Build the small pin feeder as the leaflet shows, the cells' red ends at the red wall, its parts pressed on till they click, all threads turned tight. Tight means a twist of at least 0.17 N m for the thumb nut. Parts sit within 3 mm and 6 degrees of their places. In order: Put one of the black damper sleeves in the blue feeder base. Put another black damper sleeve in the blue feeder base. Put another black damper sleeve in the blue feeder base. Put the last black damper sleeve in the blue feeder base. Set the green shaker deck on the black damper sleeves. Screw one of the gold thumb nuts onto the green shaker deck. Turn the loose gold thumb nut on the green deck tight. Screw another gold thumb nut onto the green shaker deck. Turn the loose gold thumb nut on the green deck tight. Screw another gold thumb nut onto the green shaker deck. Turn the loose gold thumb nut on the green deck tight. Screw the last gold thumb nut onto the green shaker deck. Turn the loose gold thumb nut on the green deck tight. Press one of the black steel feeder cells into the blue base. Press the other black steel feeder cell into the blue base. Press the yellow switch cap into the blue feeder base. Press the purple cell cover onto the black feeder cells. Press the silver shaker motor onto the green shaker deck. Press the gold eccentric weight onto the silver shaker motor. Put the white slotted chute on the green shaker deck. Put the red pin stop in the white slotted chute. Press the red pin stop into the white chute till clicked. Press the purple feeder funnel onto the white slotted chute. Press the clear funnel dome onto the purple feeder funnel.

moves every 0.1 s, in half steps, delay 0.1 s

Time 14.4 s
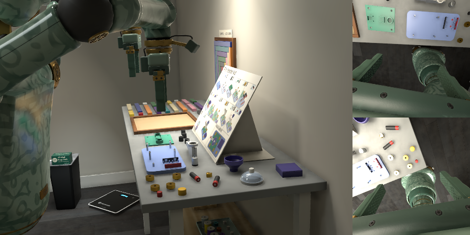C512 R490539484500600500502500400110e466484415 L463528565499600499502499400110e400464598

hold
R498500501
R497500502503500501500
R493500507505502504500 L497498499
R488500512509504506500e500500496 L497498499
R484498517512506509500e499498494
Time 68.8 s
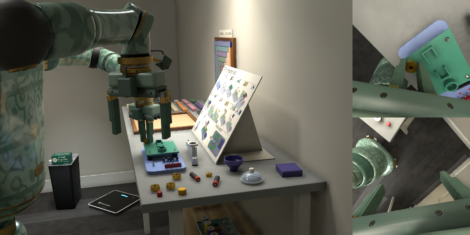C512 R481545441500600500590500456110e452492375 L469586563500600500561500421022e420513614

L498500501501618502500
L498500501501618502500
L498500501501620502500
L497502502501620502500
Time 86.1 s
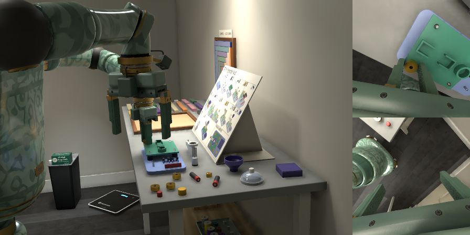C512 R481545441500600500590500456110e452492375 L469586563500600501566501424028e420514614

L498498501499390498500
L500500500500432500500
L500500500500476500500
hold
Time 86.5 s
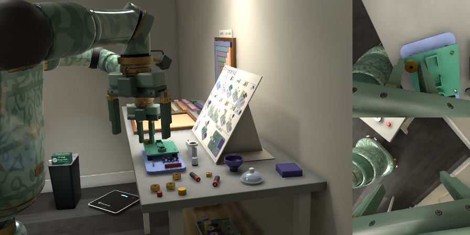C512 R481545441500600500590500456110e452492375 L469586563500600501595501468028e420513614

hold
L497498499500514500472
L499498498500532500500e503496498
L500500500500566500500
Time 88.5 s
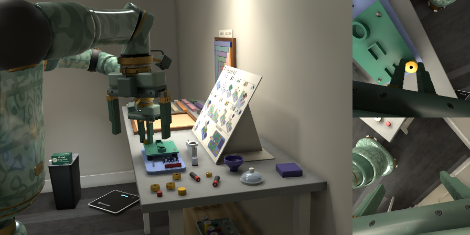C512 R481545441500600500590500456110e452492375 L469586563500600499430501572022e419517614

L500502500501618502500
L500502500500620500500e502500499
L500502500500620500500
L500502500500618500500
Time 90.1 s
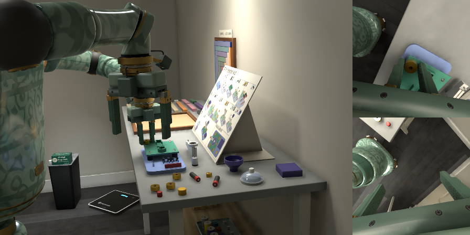C512 R481545441500600500590500456110e452492375 L469587563500600500588500547028e419519613

L500498500500436500500
L500498500500404500500
L499498498499392498500e501490502
L497498499499388498500
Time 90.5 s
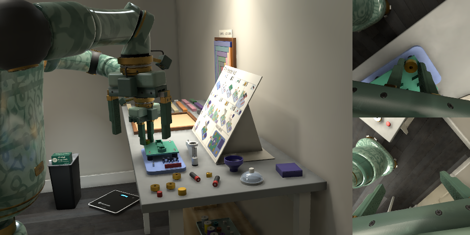C512 R481545441500600500590500456110e452492375 L469587563500600500543501590028e419518614

L498498501500388500500
L500498500500388500500
L500498500502388499500
L499498498502388499500
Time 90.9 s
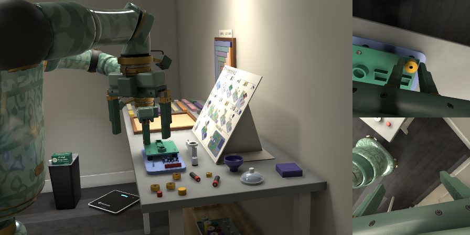C512 R481545441500600500590500456110e452492375 L469587563500600500460500592028e419517614

L499500498499388498500
L500500500499388498500
L498498501500388500500e503490501
L498498501500388500500
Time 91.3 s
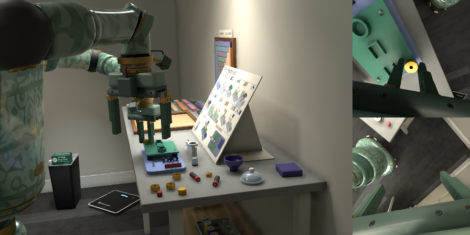C512 R481545441500600500590500456110e452492375 L469587563500600500405500531028e419516614

L500498500499388498500
L500498500499388498500
L497498499500388500500
L497498499500388500500
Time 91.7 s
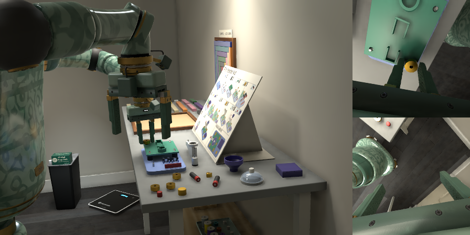C512 R481545441500600500590500456110e452492375 L469586563501600500414500449028e419515614

L500498500500388500500
L500498500500396500500
L500500500500436500500
L500500500499478498500
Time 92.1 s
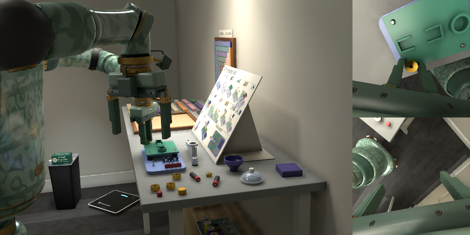C512 R481545441500600500590500456110e452492375 L469586563500600500467500406028e420515614

hold
L497498499500500500500
hold
hold
L500500500500500500472
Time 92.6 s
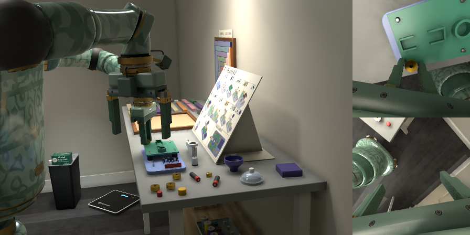C512 R481545441500600500590500456110e452492375 L469586563500600500468500405028e419515614

hold
hold
hold
L500500500500502500500
L500500500500514500500
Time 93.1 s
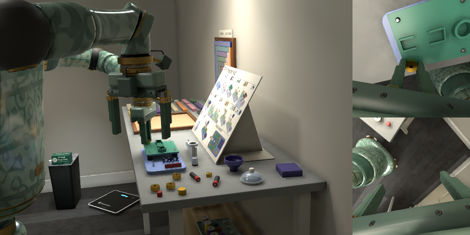C512 R481545441500600500590500456110e452492375 L469586563500600500468500405022e420515614

L500500500500530500500
L500502500500562500500
L500504500500594500500e502498499
L500506500501610502500
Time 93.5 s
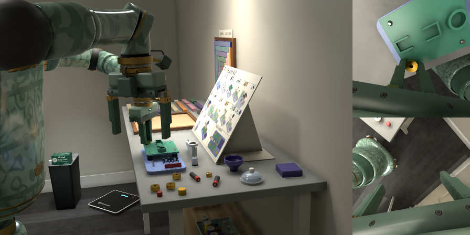C512 R481545441500600500590500456110e452492375 L469586563501600500437500422022e419515614

L500508500501612502500
L499508498501612502500
L499508498501612502500
L499508498501612502500
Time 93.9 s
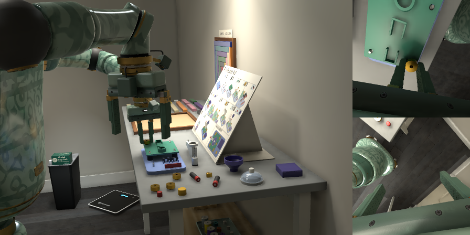C512 R481545441500600500590500456110e452492375 L469586563501600500400501495022e419516614

L497508499501614502500
L497508499501612502500
L497508499501612502500
L497508499501612502500
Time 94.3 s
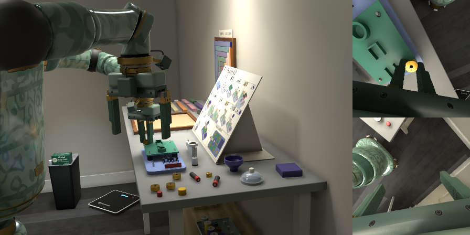C512 R481545441500600500590500456110e452492375 L469586563501600500430501571022e419517614

L497508499501612502500e503500498
L497508499502614503500
L497508499502610503500
L496508500501596502500
